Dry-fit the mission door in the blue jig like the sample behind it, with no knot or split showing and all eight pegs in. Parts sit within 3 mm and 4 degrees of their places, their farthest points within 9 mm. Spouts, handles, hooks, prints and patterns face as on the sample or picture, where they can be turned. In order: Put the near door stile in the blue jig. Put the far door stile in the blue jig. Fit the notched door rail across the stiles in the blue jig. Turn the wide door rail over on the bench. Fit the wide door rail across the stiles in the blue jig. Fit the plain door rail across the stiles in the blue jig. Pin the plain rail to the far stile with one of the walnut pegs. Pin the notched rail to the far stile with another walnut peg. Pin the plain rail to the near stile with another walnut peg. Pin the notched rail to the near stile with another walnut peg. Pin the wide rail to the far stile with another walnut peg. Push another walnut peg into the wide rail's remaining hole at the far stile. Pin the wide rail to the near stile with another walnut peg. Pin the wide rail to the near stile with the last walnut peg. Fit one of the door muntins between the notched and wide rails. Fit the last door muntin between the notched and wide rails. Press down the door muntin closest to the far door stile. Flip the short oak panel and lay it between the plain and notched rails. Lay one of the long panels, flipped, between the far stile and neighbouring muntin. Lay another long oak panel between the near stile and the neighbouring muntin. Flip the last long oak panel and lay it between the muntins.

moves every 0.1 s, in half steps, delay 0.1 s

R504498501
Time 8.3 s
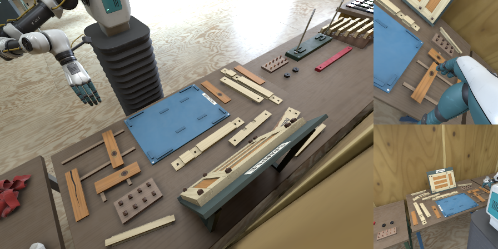C552 R393627396500600500559500420096t515488623i521606624m504606625r487607622l472604602e302589435

hold
Ri501500500r500489501l500498501
Ri502500500m501500500r500458494l502476507
Rm502500500r502436467l506446496
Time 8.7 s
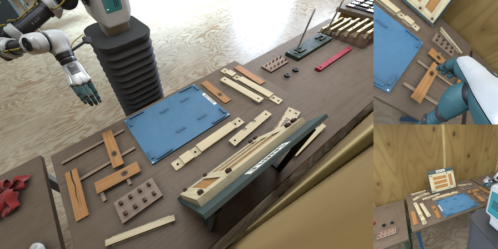C552 R393627396500600500559500420096t515488623i522605624m504606625r487601622l472603603e302589435

Rm502500500r503447447l507438468
Ri501500500r502475452l504460454
hold
Rl501500485
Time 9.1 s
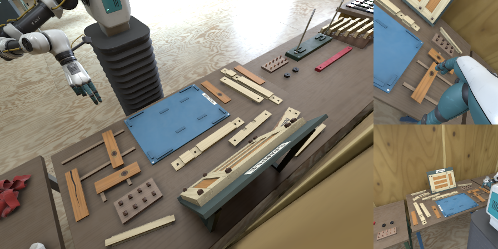C552 R393627396500600500559500420096t515488623i523605624m506606625r490540570l478538570e302589435

Rr500500498l501500497
Rl501500498 B500502500
B501507501
R503496503l500500498 B502513503
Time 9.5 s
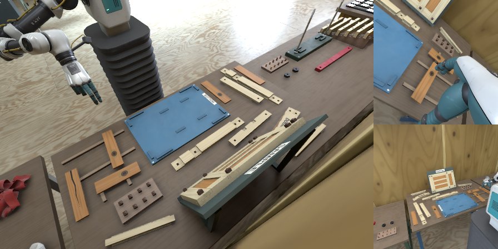C552 R393627396500600500559500420096t515488623i524605624m506606625r490540567l479539562e303589435

Rl500500498 B502521505
B503528506
B504535507
B505541508
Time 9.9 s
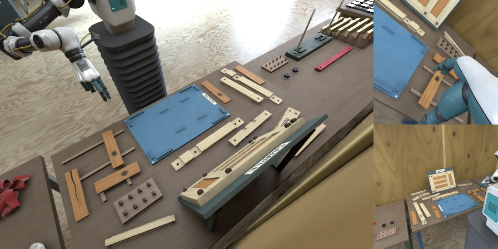C552 R405627402500600500561500421096t515488623i524605624m506606625r490540567l478539560e314590440

B505547510
B505552511
B506556512
B507561513
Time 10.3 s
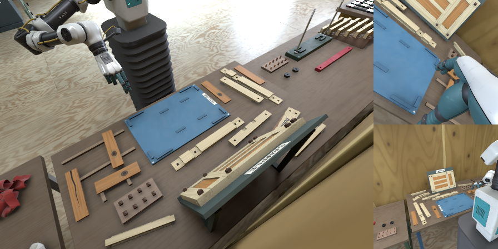C552 R424627411500600500563500422096t515488623i524605624m506606625r490540567l478539560e329589446

B507566514
B507569514
B507573515
B508573515
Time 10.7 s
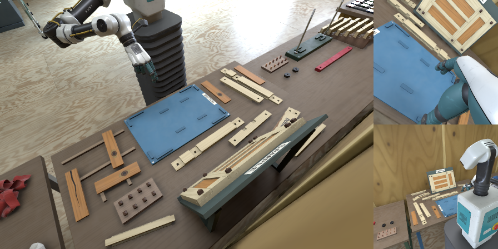C552 R456627429500600500566500425096t515488623i524605624m506606625r490540567l478539560e362589460

B508574515
B508574515
B507576516
B507576516
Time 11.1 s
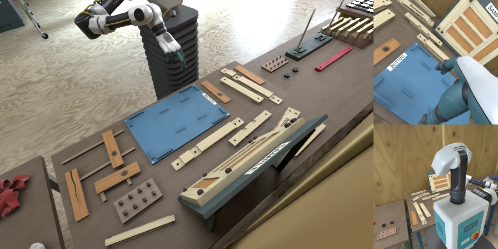C552 R483627445500600500569500428096t515488623i524605624m506606625r490540567l478539560e384589471

B508574516
B508573515
B507570514
B507566514
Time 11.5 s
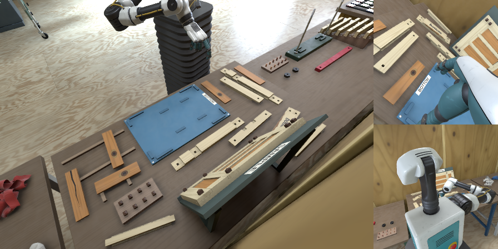C552 R513627466500600500572500431096t515488623i524605624m506606625r490540567l478539560e413589487

B507561513
B506558512
B505553511
B505548510
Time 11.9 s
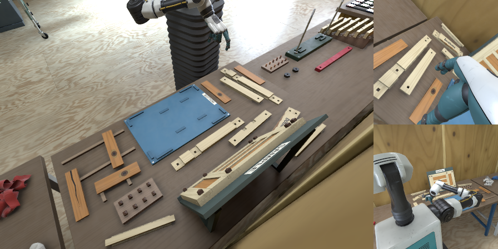C552 R536627483500600500575500434096t515488623i524605624m506606625r490540567l478539560e437588501

B504542509
B504535507
B503528506
B503522505
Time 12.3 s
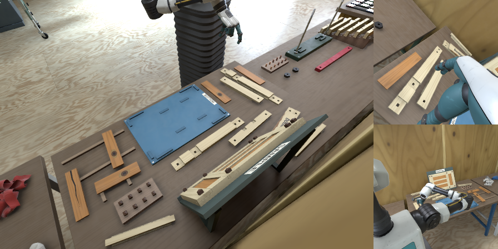C552 R552627495500600500576500436096t515488623i524605624m506606625r490540567l478539560e453588512

B502516503
B501508501
hold
hold
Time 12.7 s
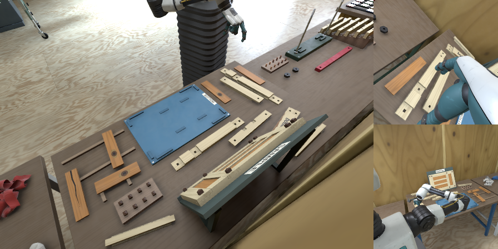C552 R557627499500600500577500436096t515488623i524605624m506606625r490540567l478539560e459588516

hold
hold
hold
hold
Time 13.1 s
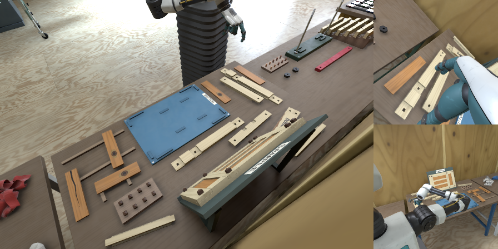C552 R556627499500600500577500436096t515488623i524605624m506606625r490540567l478539560e459589516

hold
hold
hold
hold
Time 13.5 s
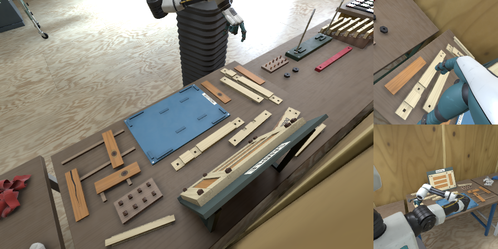C552 R557627499500600500577500436096t515488623i524605624m506606625r490540567l478539560e459589516

R505496505502502498500
R508496508505504495500
R514498513508506492500
R517500516513508488500
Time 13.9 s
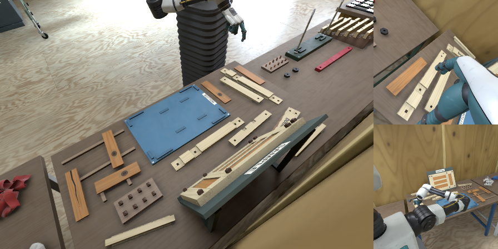C552 R558627500503600503575500434096t515488623i524605624m506606625r490540567l478539560e459589516

R520498519518510485500
R524496522522512482500
R527494526527516481500
R532492532531520478500
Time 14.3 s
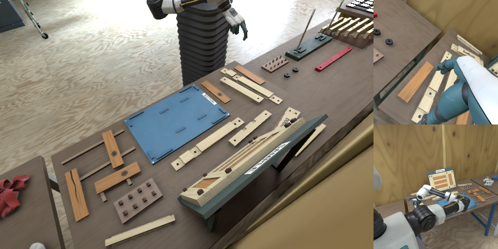C552 R562627505515597517570502428096t515488623i524605624m506606625r490540567l478539560e459591516

R536490532536522475500
R536488532541524472500
R536484532545526471500
R538478531550530470500
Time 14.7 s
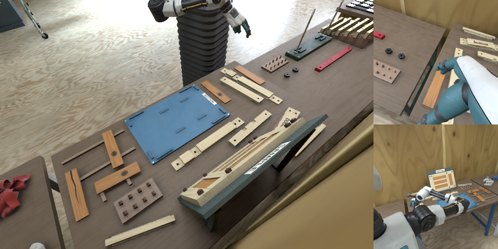C552 R568625511533588535560509420096t515488623i524605624m506606625r490540567l478539560e460594517

R541472529556532467500
R539468527562534469500
R538464521566536467500
R536460514570540468500
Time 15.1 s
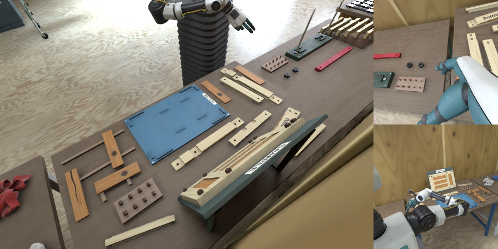C552 R576619517559560554545531416096t515488623i524605624m506606625r490540567l478539560e459597519

R533458507577540468500
R529456500581542468500
R525458489587542468500
R521456480589542468500
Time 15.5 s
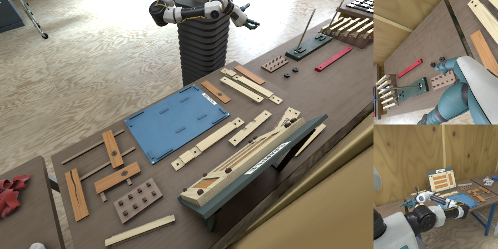C552 R583609518583514554534564431096t515488623i524605624m506606625r490540567l478539560e459601522

R515462470593542469500
R509466461595540469500
R502474451599540468500
R497480446599540468500
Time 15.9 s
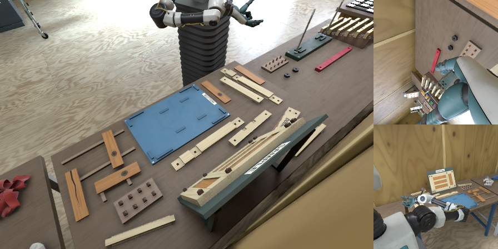C552 R586599508592466517537590478096t515488623i524605624m506606625r490540567l478539560e458607526

R490490441601540467500
R485500437601538467500
R478510434604538465500
R473520435602538465500
